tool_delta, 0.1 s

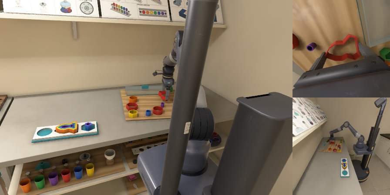R 164 507 1114, 0 100 0, -10 0 100, 102. Base. Camera 558, 3 44 90, 100 -7 0

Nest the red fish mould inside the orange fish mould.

R543473476500500512499 B500500500
